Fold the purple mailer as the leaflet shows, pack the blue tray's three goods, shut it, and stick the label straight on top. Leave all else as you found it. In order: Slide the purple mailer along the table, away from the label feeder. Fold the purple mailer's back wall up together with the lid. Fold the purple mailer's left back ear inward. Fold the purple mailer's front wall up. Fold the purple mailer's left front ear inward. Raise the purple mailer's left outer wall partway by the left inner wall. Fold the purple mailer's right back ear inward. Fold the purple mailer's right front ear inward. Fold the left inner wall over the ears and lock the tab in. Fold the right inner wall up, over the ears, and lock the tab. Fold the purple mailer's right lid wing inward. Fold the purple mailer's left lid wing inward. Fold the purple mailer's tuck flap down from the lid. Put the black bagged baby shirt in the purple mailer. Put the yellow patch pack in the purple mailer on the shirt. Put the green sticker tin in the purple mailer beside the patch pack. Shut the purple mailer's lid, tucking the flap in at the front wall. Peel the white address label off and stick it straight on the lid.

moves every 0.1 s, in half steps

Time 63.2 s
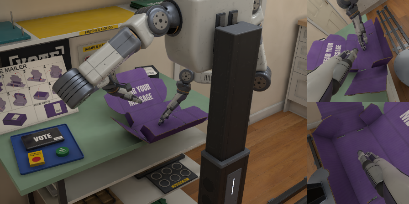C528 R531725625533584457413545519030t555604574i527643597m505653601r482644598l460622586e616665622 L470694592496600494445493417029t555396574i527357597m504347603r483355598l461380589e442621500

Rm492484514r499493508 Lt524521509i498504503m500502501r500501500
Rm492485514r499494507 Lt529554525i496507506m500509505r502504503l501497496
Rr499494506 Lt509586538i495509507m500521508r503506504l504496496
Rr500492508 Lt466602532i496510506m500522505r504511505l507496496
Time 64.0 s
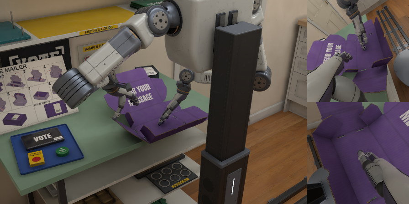C528 R531725625533584457412544519030t555604574i527643597m505653602r482644599l460622586e616665622 L470694592496600494445493417096t521531612i521370607m504368608r487367604l468375583e442620500

R517522494r499493506 Lt496506494m500501500l501500500
Rr499494506 Lt498502496
Rr499495504 L507502504500494500500t499494505i500509508m500510508r500510508l503507509
L526504513497480500500t499488509i500512510m500512510r500512510l503509511
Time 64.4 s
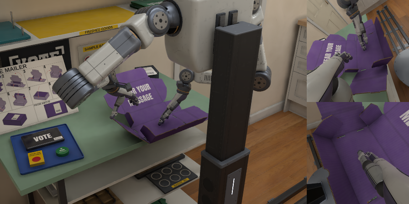C528 R531725625533584457413545519030t555604574i527643597m505653602r482644598l460622586e616665622 L470694593496600494446493416096t516535607i521372608m504371610r488371606l470376585e442621500

L545508522496466499500t499489509i500511510m500512510r500512509
L552508529497460500500t500492506i500505504m500505504r500505504l501505505
Rr500494506 L554508530497458500500t500495504i500505503m500504503r500504503l500504503
L555510529497458500500i500505502m500503501
